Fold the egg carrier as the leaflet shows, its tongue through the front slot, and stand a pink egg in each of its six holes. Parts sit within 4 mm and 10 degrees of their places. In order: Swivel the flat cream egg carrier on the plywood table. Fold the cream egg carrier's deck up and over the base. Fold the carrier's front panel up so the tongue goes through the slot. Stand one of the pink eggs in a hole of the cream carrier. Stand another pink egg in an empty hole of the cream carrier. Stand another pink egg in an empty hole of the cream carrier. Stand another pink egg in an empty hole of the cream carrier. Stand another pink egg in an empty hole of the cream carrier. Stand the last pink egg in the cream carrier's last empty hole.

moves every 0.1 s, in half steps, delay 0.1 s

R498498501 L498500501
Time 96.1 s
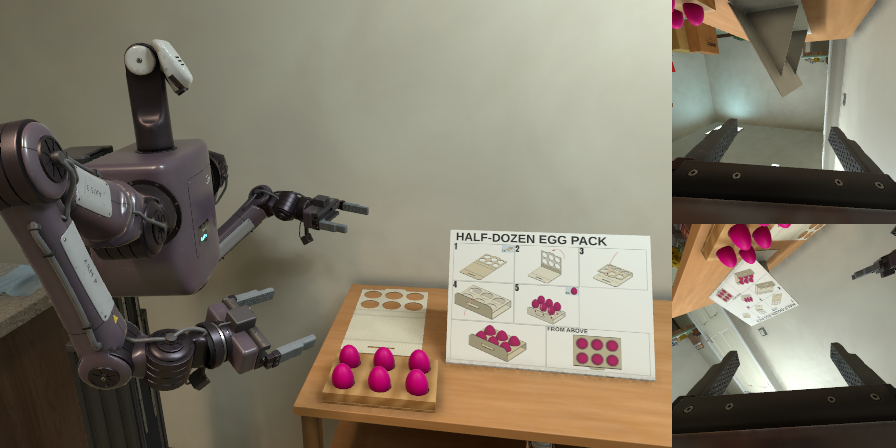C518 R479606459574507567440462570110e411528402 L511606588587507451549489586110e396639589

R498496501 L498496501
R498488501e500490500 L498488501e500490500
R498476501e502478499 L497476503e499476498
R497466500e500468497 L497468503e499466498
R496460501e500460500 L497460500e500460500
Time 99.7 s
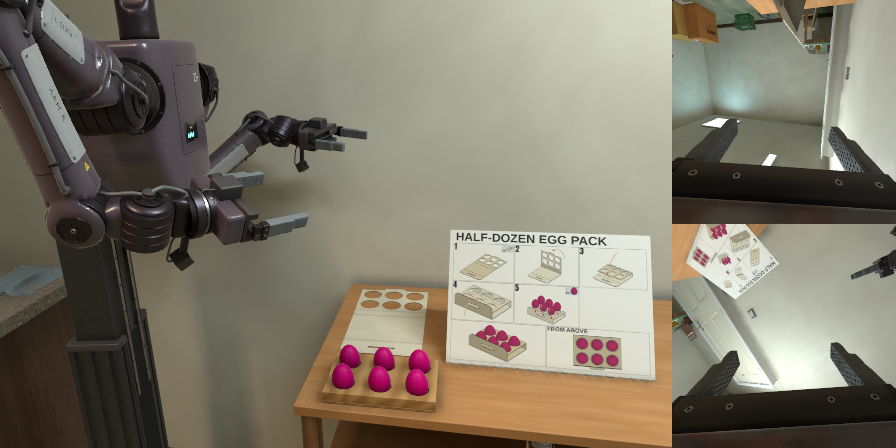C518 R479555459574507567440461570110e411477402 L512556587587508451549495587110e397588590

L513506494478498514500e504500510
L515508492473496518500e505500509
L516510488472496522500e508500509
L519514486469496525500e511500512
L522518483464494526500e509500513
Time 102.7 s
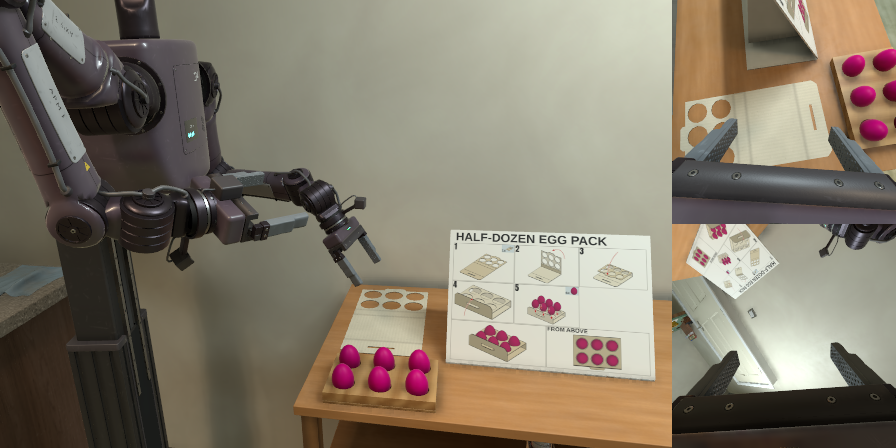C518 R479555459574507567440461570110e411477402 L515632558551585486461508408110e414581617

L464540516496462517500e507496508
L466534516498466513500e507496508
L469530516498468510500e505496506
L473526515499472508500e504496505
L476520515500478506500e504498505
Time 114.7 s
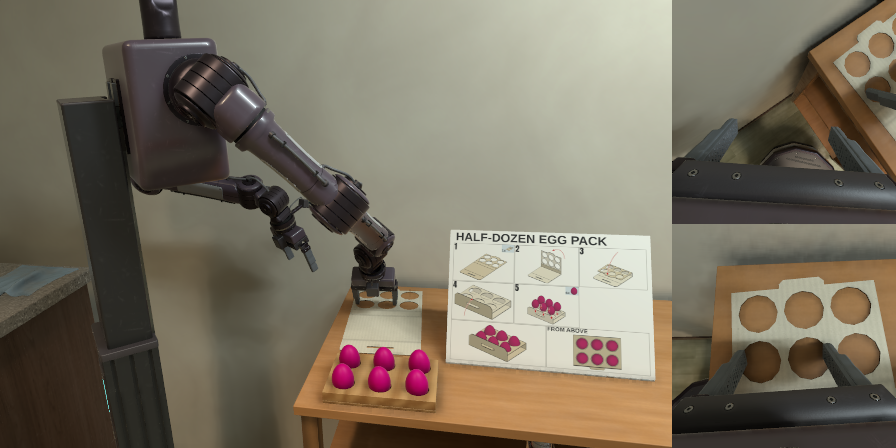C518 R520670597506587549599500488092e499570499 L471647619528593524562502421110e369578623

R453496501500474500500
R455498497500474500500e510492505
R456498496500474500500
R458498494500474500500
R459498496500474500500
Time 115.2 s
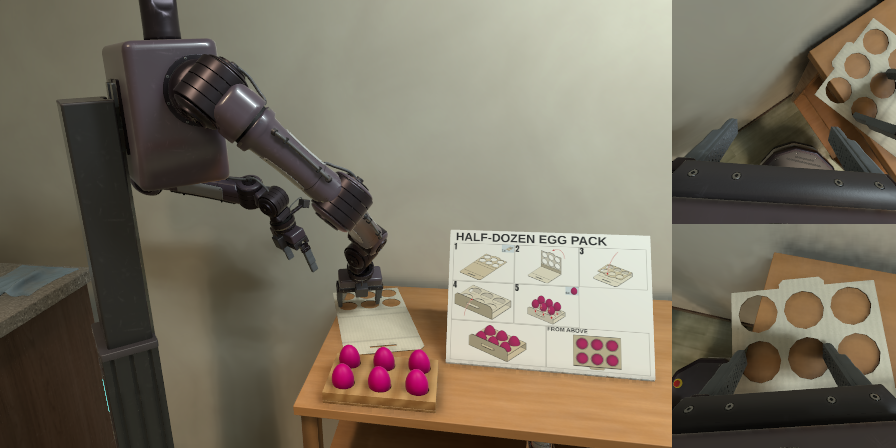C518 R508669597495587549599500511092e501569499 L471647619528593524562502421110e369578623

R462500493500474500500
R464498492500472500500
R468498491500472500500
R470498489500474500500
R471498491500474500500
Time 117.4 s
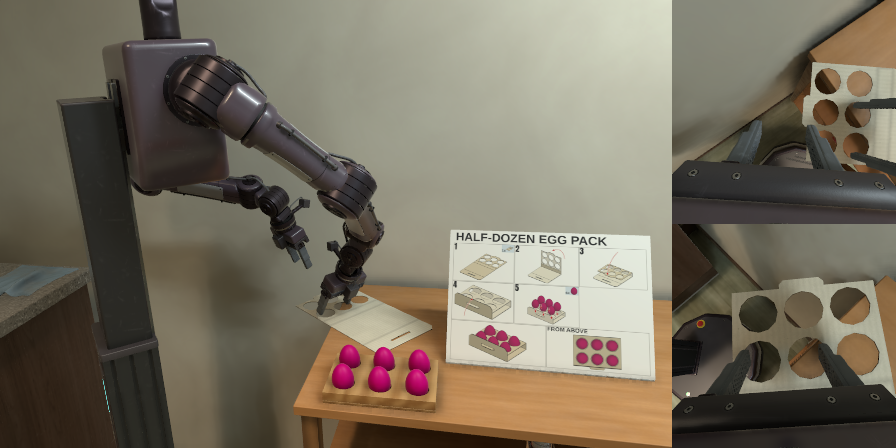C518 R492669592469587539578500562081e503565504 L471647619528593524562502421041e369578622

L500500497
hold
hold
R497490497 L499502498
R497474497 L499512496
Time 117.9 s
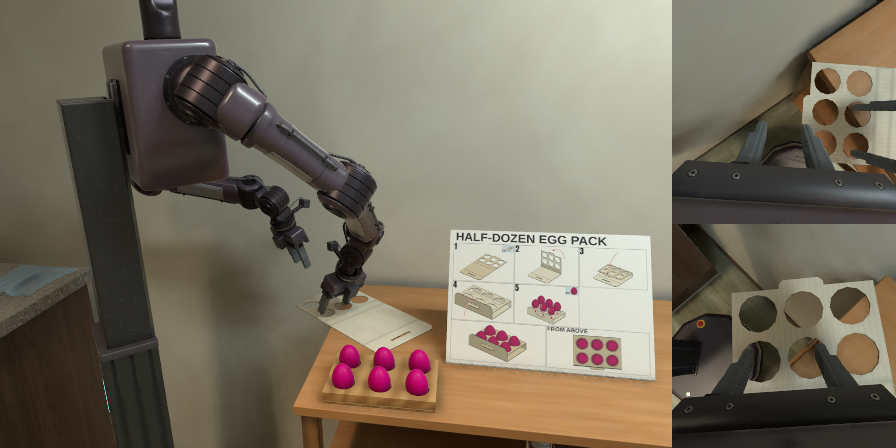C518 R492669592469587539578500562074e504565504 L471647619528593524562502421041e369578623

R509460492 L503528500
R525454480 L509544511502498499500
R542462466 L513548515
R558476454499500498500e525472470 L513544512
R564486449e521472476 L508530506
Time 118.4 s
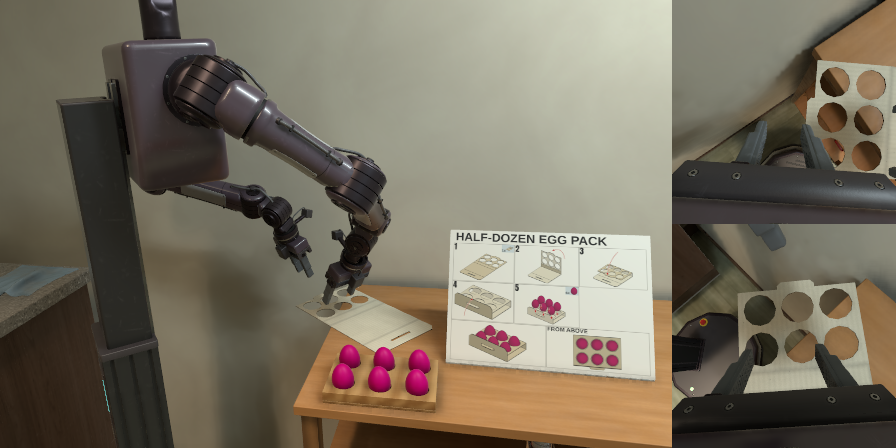C518 R497660588470587539578500562074e508561498 L473656621528593525562502422041e373579625

R564492449499500498500
R554500455 L499500498
R538512467499500498500
R521514482
R508508493
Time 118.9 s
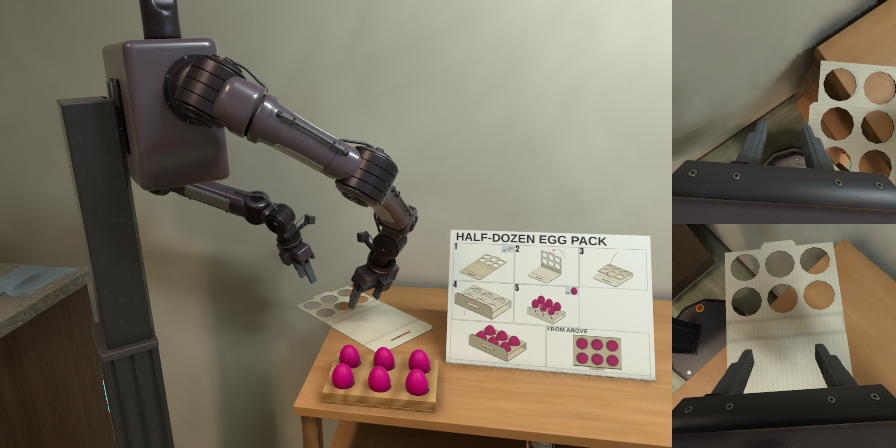C518 R514660576471588537578500562074e512556492 L474660622528593525562502422041e375579625

hold
hold
hold
hold
hold
L499498496
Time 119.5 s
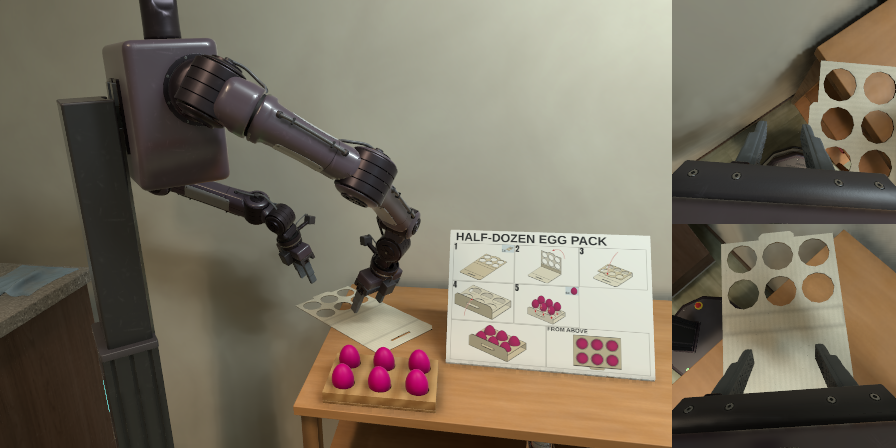C518 R514661576471588537578500562074e512556492 L474660622528593525562502422041e375579625

hold
hold
hold
R499520498 L503512503
R499540498 L509526508
R497546500 L512536511
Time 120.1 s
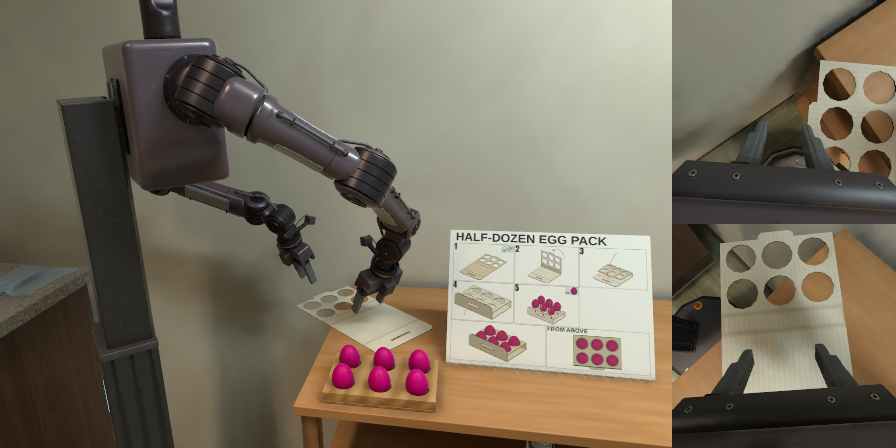C518 R514662576471588537578500562074e511557493 L475661622528593525562502422041e376579625

R497540500 L513538512
R499522498 L510530505
R499500498 L495494497
hold
R497498500500500500500
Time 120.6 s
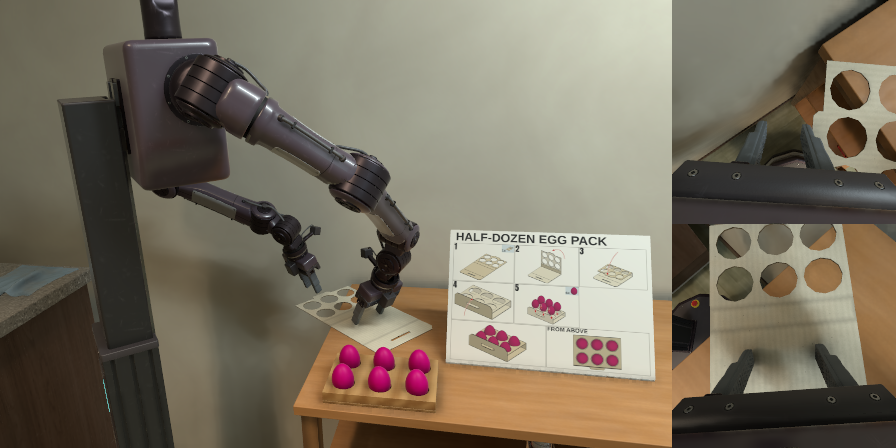C518 R514669576471588537578500562074e509560497 L477668624528593524562502422041e379581624

R497498500
L502498499
L502498499
R502500499 L503504500
R502502499 L504510505
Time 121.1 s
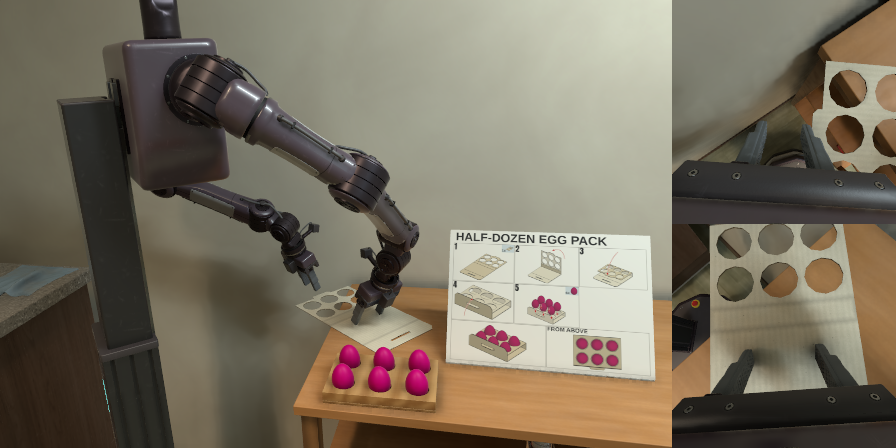C518 R514669576471588537578500562074e509560497 L477667623528593525562502422041e379581624

R500504497 L504512502
R500508497 L503510497
R500510497 L503506495
R500512497 L505502496
L505500496
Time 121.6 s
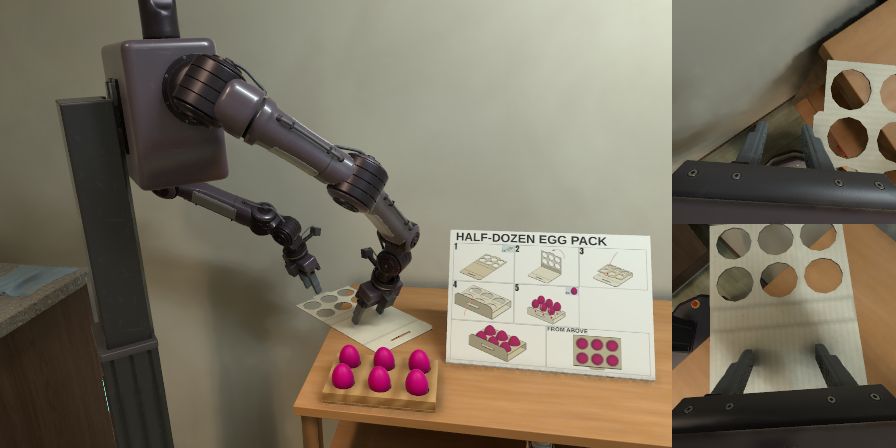C518 R514669576470588538578500562074e508560498 L478670623528593525562502422041e381581623

L503500495
L505500493
L505498493
L505488493
L505478493
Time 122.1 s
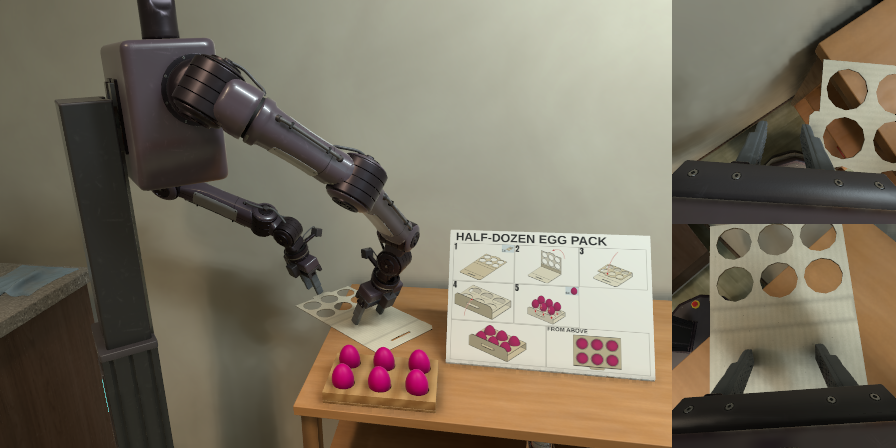C518 R514669576470588537578500562074e508560498 L479670623528593525562502422040e382582622

L506468492
L508462491
L508456488
L511452485
L514450480
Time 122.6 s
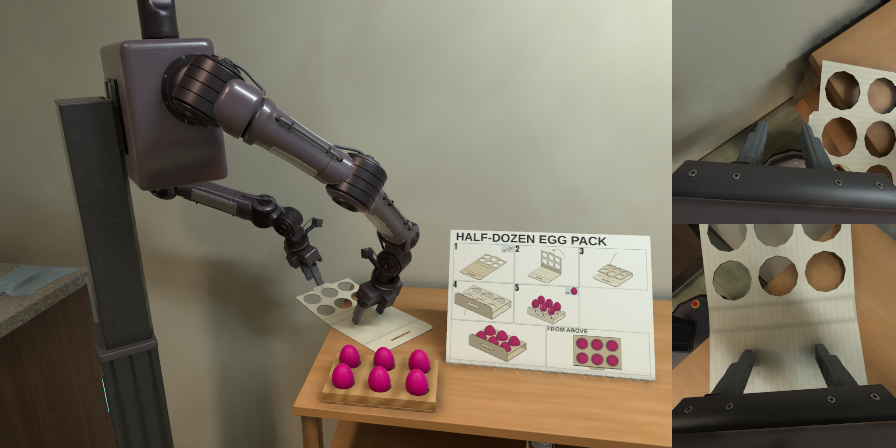C518 R514669576470588537578500562074e508560498 L479662622528593525562502422040e380581622

L519448476
L523446469497500497500
L528446462
L531452457497500497500
L534458454
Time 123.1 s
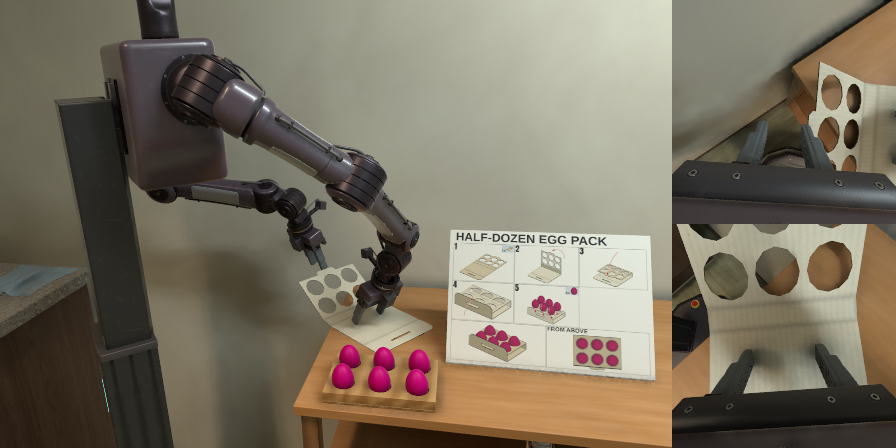C518 R514669576470588537578500562074e508560498 L484646616529593524563501422040e382584617

L536464453496500498500
L537468451
L537476451496500495500
L537480451495500494500
L536486450492500494500
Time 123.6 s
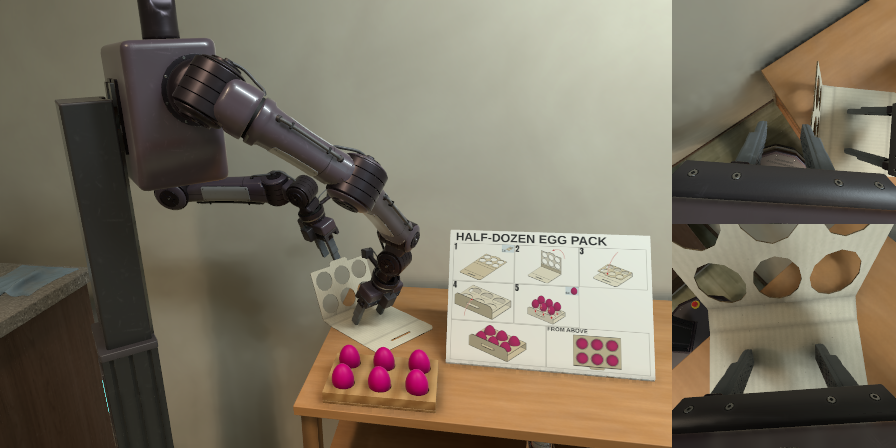C518 R514669576470588538578500562074e508560498 L494637603531593521563497422040e391587612

L536492453492500494500
L534498454491502492500
L533502455489502491500e528502489
L531508460489500491500
L528508465489500491500
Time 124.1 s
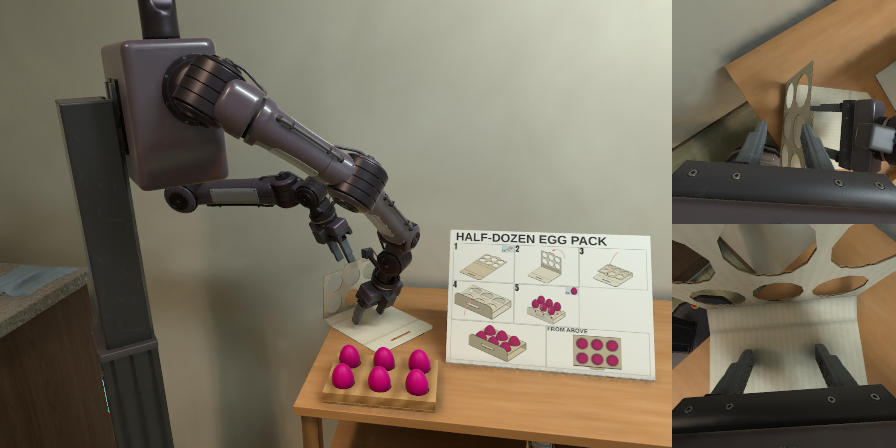C518 R514669576470588538578500562074e508560498 L503636591537592514562487422040e397588610

L517504477489500494500
L506500492492500494500
L488494513491500492500
L471488536486500491500
L455486552484500488500
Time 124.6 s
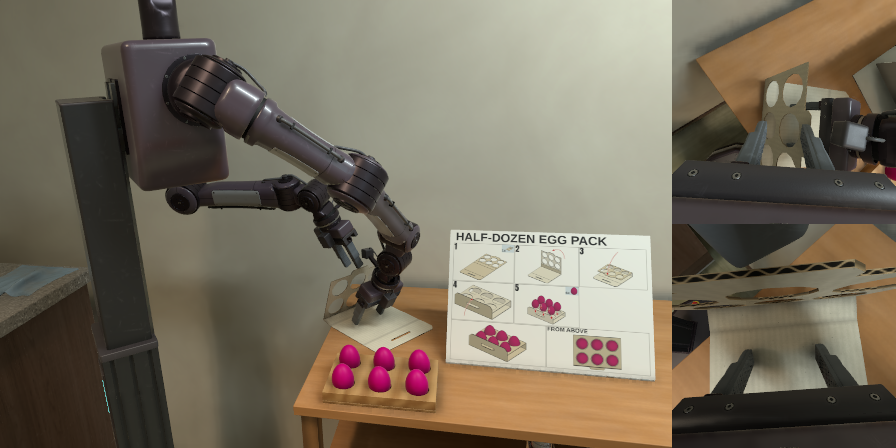C518 R514669576470588538578500562074e508560498 L507637588543590506561476424040e396589607

L448486562481500485500
L449490558481500485500e437498462
L457494545484500488500
L475498530491500492500
hold
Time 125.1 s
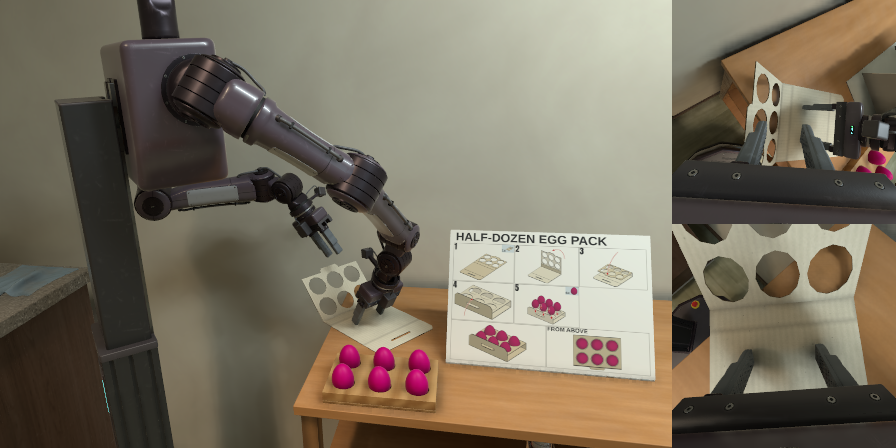C518 R514669576470588538578500562074e508560498 L493634603555583491556455430041e377589597

hold
hold
hold
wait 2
L501500502
hold
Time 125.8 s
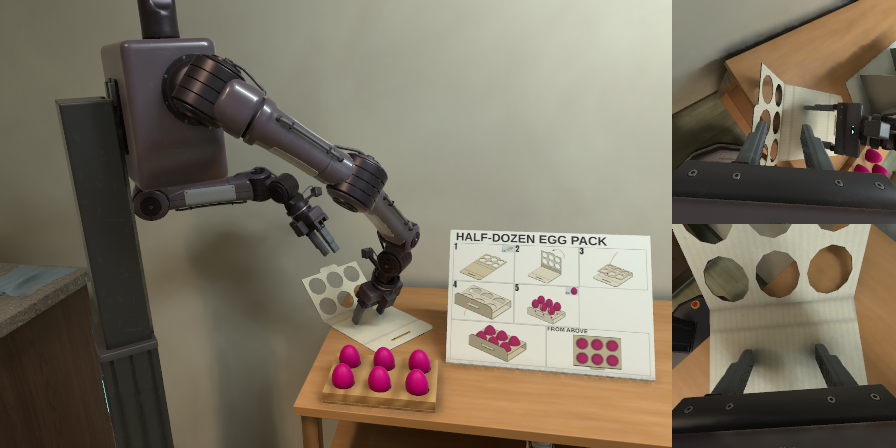C518 R514669576470588538578500562074e508560498 L493634603556583490555454430041e377589597

hold
hold
L494514508492500494500
L488528516482500486500
L483534520477500483500
L483536520476500481500
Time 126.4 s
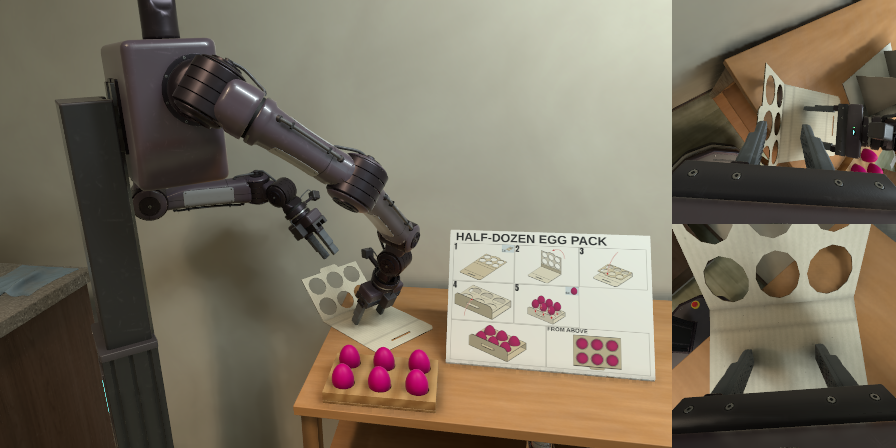C518 R514669576470588538578500562074e508560498 L492637605560579485553447434041e375589597

L489536515479500482500
L495536507482500486500
L506534492491500492500
L514530482
L508516485500500500500
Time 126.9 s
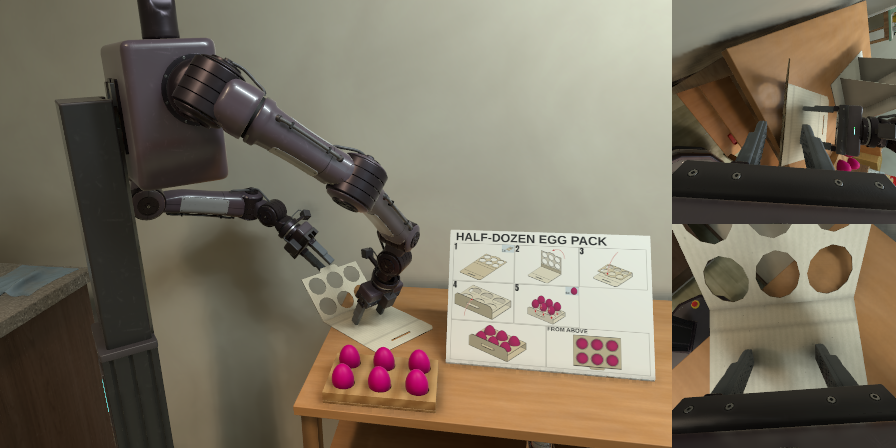C518 R514669576470588537578500562074e508560498 L490647608570566472544430444041e374588596

L503504495
hold
hold
L499498498500500500460
hold
L500500500
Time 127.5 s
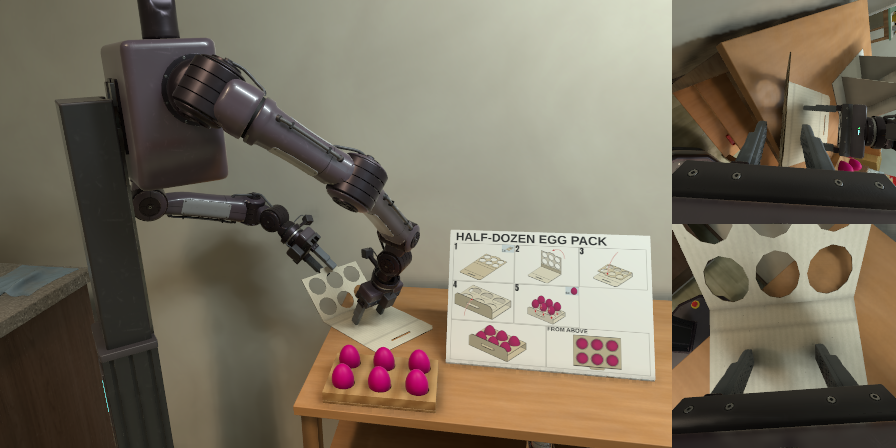C518 R514669576470588538578500562074e508560498 L491649606570566472544430444041e375589596

hold
hold
hold
hold
hold
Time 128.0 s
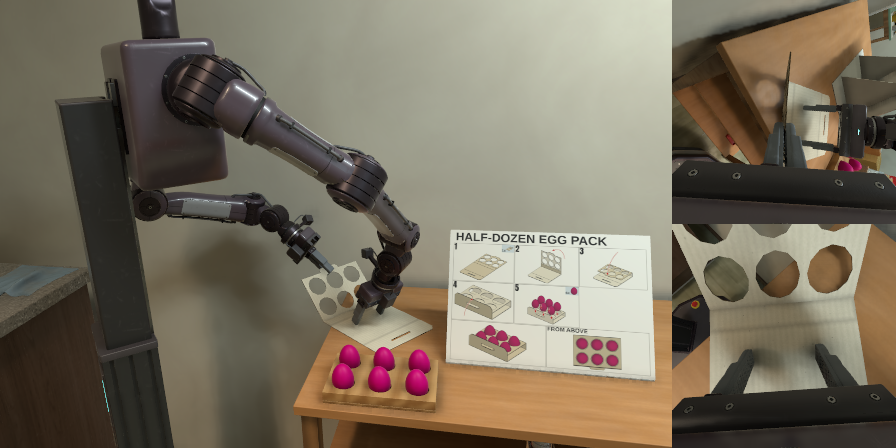C518 R514669576470588538578500562074e508560498 L491649606570566472544430445001e375589596

L500498497501500502500
L508490488514500509500
L516480478524500519500
L520474474527500522500
L520474472527502522500
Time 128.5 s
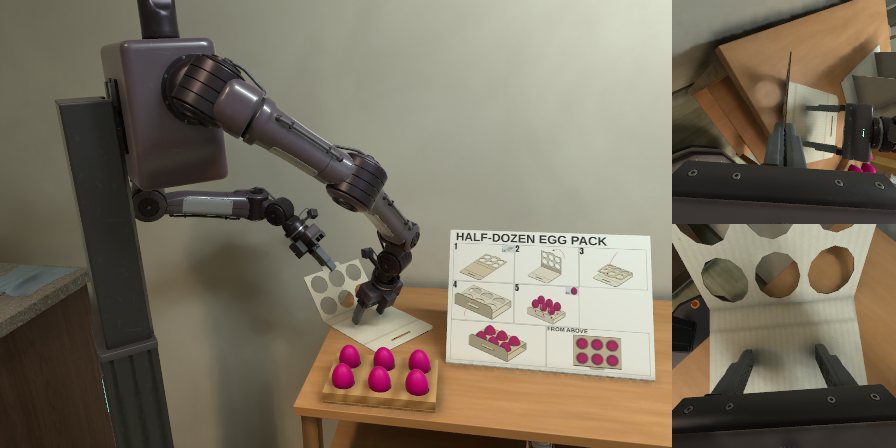C518 R514669576470588538578500562074e508560498 L494646603563576481551442437001e375589594

L522474470528502520500
L523474469528502520500
L525474468527500522500
L527474463527500522500
L528474462526502520500
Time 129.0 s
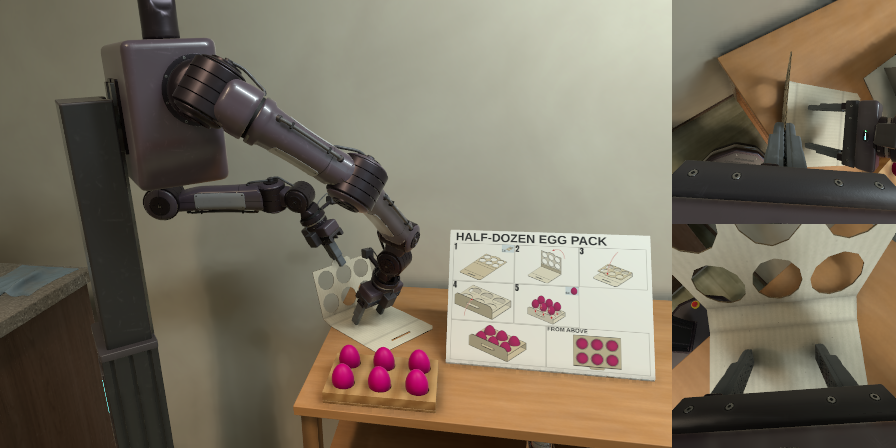C518 R514669576470588538578500562074e508560498 L500639595544590505561475425001e384590600

L530474461524502519500
L530476458519502515500
L528478459515502511500
L517486474
L506492489
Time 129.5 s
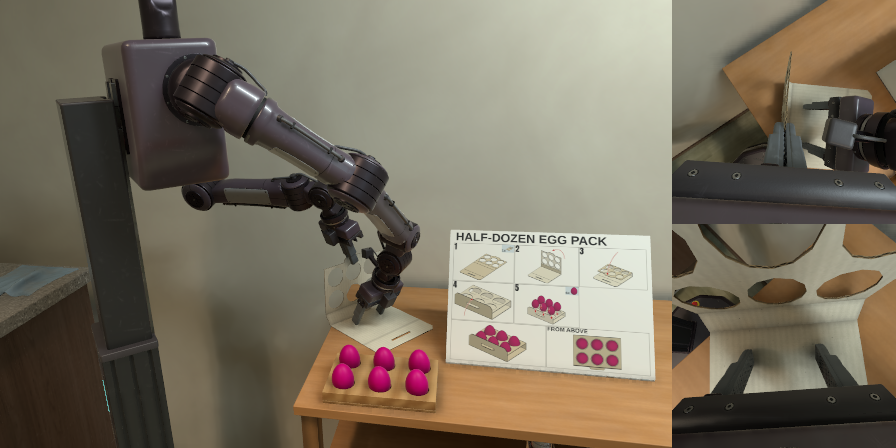C518 R515669576470588538578500562074e508560498 L508634585528593525563502422001e408587609

hold
hold
L498500501500500500500
hold
hold
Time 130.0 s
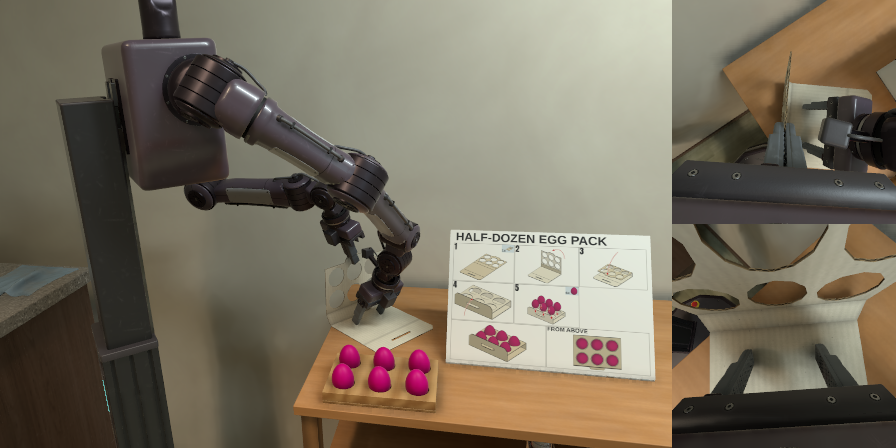C518 R515669576470588538578500562074e508560498 L508634586527593526563503422001e410586608

hold
L498500501500500500500
hold
hold
hold
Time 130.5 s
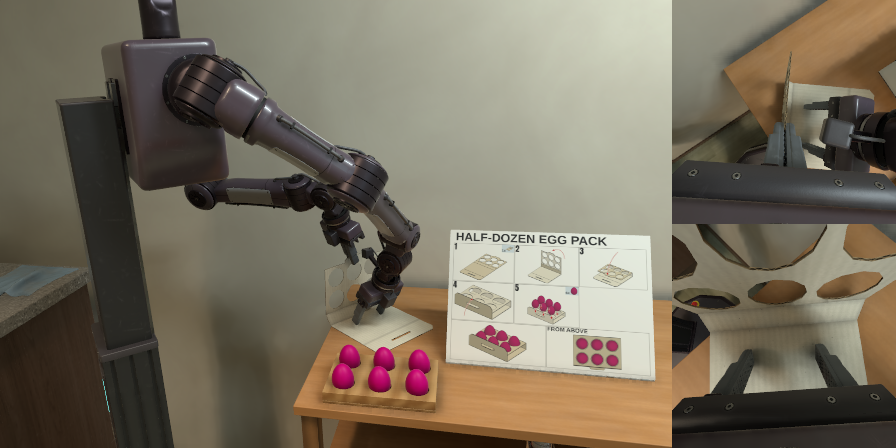C518 R515669576470588538578500562074e508560498 L508634586527593526563504422001e410586609

L500498500499500498540
L500496497497500497540
L502494493496500495540
L502492493496502495540
L500494494497502497540
L497500500499500498540
L498502501500500500540
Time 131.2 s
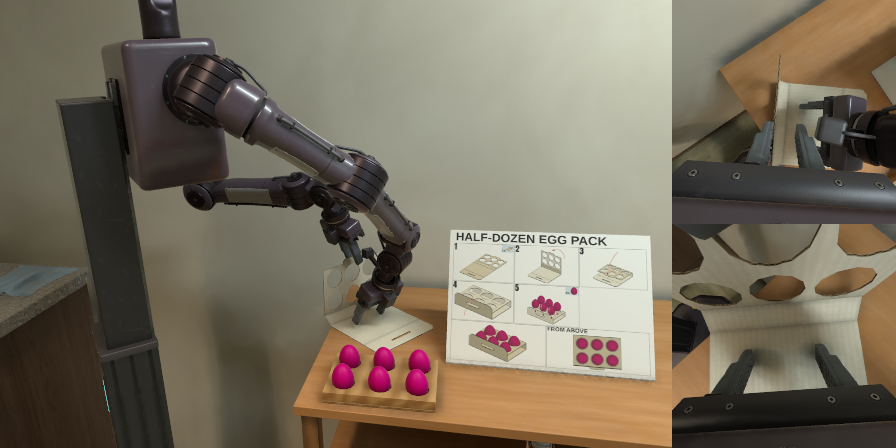C518 R515669576470588538578500562074e508560498 L508633585529593524562500422034e409587608

hold
hold
hold
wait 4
R499510496
R499500496 L500486506
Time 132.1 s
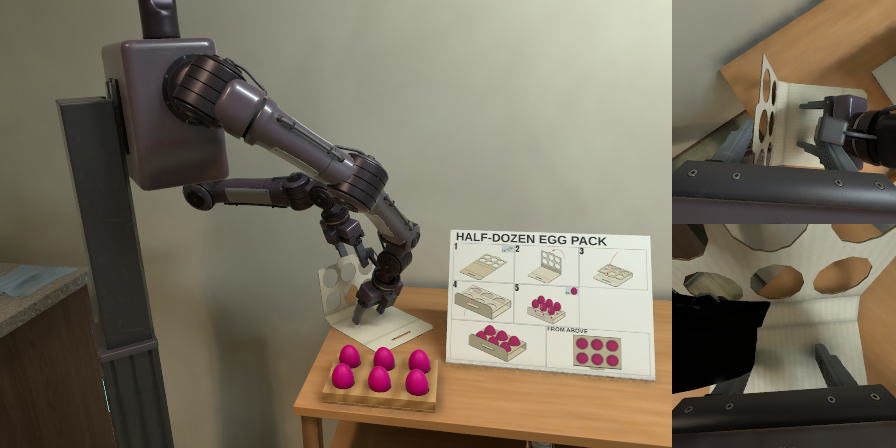C518 R515669576470588538578500562074e508560498 L508633585529593524562501422074e409587608

R499482493 L501466513
R510470478495500494500 L499460520500506500500
R527470455487500488500 L492466521504516502500
R540482436480500483500 L490476519508524501500
R546492425476500481500 L490486516510530502500
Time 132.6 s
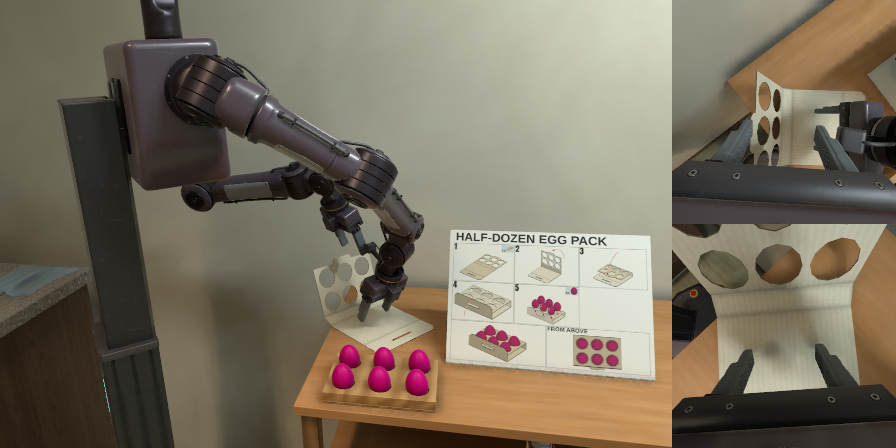C518 R519664569476592531579499562074e511557492 L508625589531592523555502417074e407587608

R552498420476500481500 L489496515510532502500
R555498420476500481500 L489498512511534501500
R551500421476500481500 L489500512511534501500
R547500427476500481500e508482501 L489502512510534502500
R538508440478500484500e505490512 L488502511510534502500
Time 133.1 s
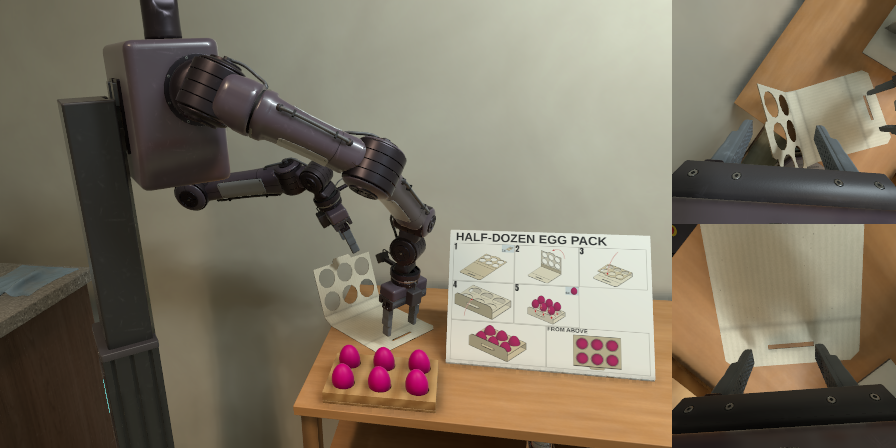C518 R534664547493599509579499562074e515551486 L506625593536591522526512404074e402587611

R525520459482500486500 L488502511511534501500
R511520479488500489500 L487506509511534501500
L485508510510534502500
L484508509510534502500
L484508509511534501500
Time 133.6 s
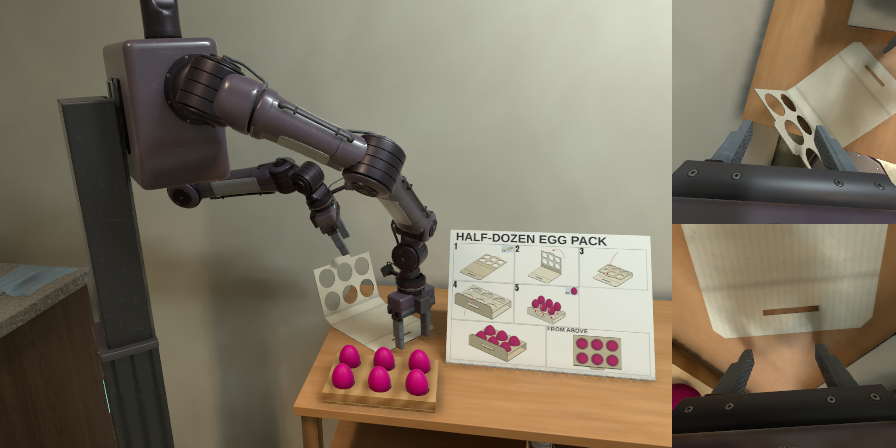C518 R539668540503600498578499562074e515550488 L502626596542589517490523403074e395586615

R499498498 L484510509511534501500
L484512509511534504500
L483512507511534504500
L484510506510534502500
L485510508511532501500
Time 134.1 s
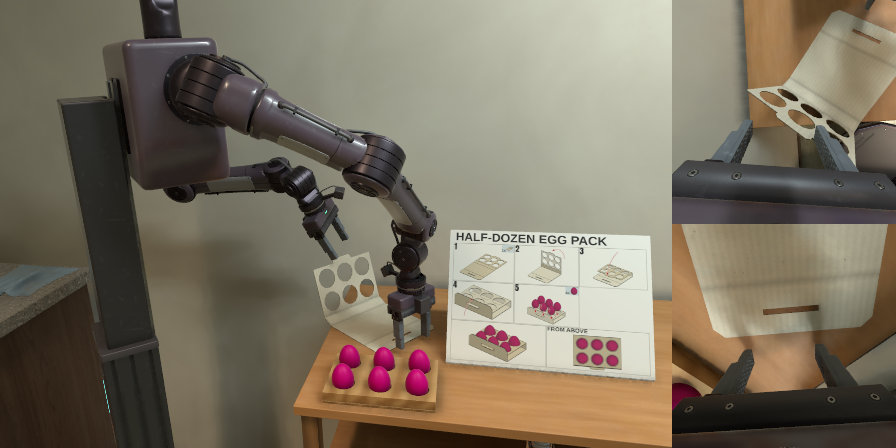C518 R540668540503600498579499562074e515550488 L498629598545589513462532413074e391584620

L485510508511532501500
L484510506510534502500
L484510506510534502500
L488508505507524502500
L493502501503512500500
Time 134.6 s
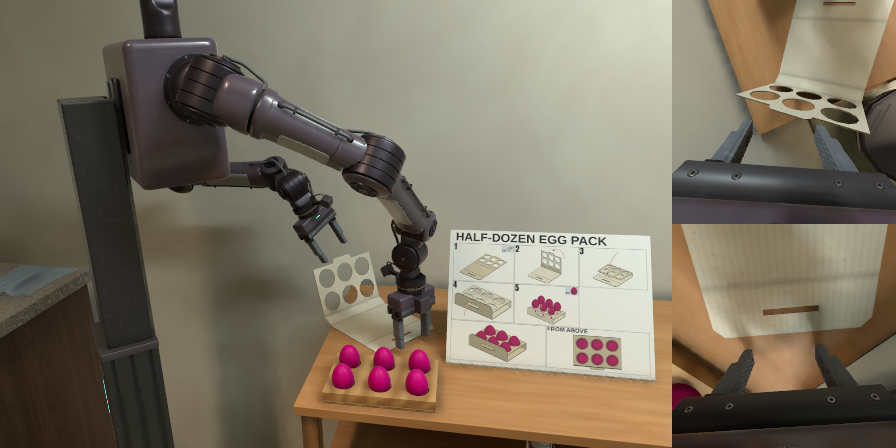C518 R540668540503600498579499562074e515550488 L495632600546588508437539433074e389579628

hold
hold
hold
L499500498
R497500500 L500504497
R497508503498500501500 L508518491
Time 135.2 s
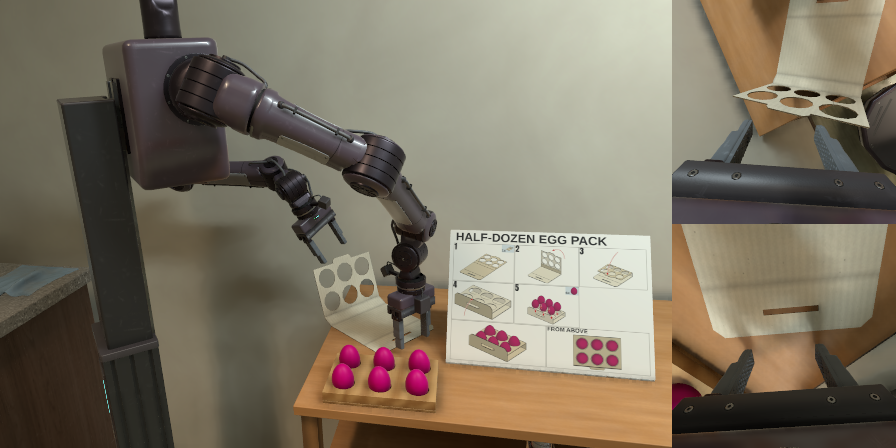C518 R540668540503600498579499562074e515550488 L495633600547588507435539435074e388578629

R495516504 L517528480
R494514505 L528524465
R493508504 L536512453
R491504505 L539504444
R490504506 L541504443
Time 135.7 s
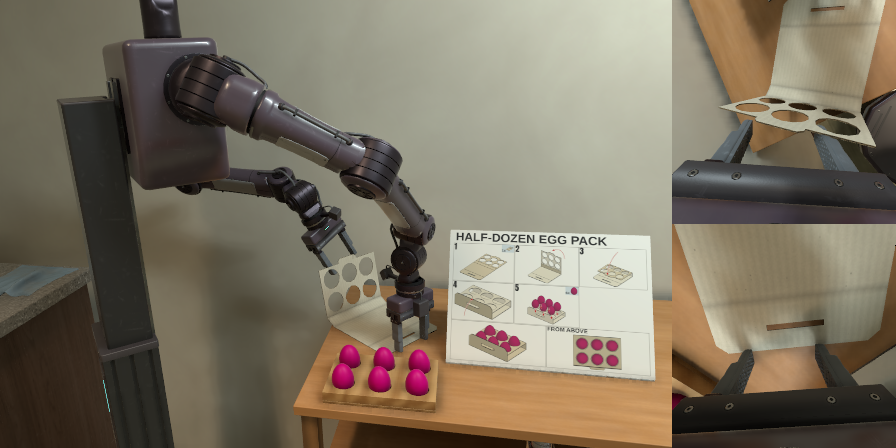C518 R539670541502600497579500562073e514552491 L502638591547588507435539435074e396580627

L541508443
L540514446
L539520450
L537526451
L534532451
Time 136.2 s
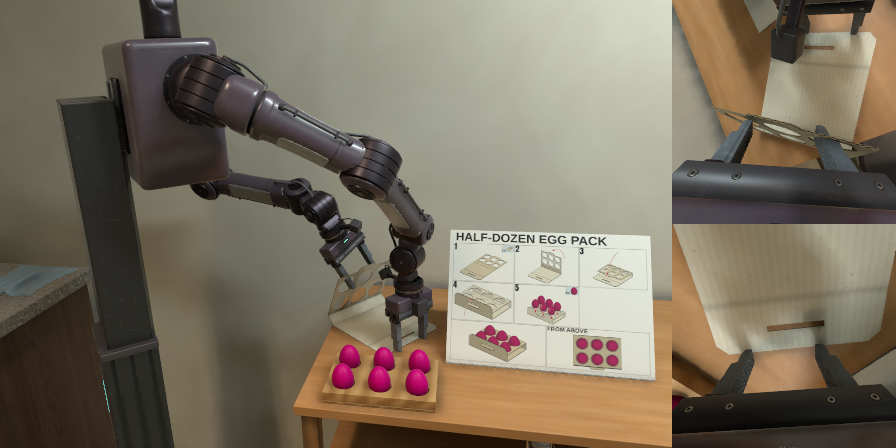C518 R538670541502600497579500562073e514552491 L514642576546588507435539435074e410582619

L533536453
L531542457
L527546463
L522546470
L517542477
